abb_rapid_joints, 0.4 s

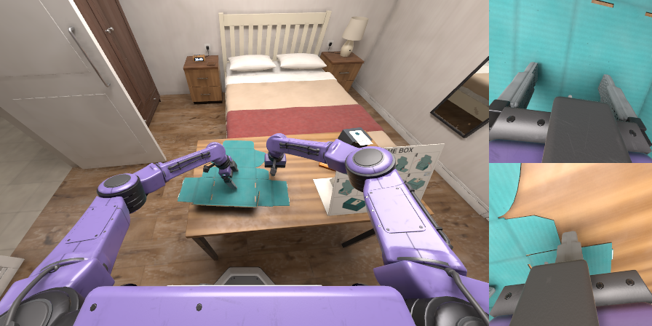R joints 88 16 57 60 -56 -74 64, 598 -147 30, 0 -5 -100, -5 -100 5, 0. L joints 68 22 89 64 -68 -71 -34, 571 50 19, -1 -34 -94, -100 4 0, 93. Torso joints 785. Base. Head 0 52. Camera 122 0 715, 62 0 -79, 0 -100 0
T_ROB_R: MoveAbsJ [87.9,16.1,57.1,59.6,-55.6,-73.6,64.4], vmax, fine, tool0;
T_ROB_R: g_MoveTo 0.0;
T_ROB_L: MoveAbsJ [68.4,21.6,88.8,64.3,-68.2,-71.3,-34.1], vmax, fine, tool0;
T_ROB_L: g_MoveTo 93.4;
Set_torso [785.3];
Set_base [0.0,0.0,0.0];
Set_head [-0.1,52.0];

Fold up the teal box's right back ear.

T_ROB_R: MoveAbsJ [85.9,14.2,57.3,55.7,-55.2,-73.3,62.6], vmax, fine, tool0;
T_ROB_L: MoveAbsJ [67.6,21.0,88.7,63.1,-68.4,-70.7,-35.1], vmax, fine, tool0;
T_ROB_L: g_MoveTo 94.0;
Set_head [0.0,52.0];
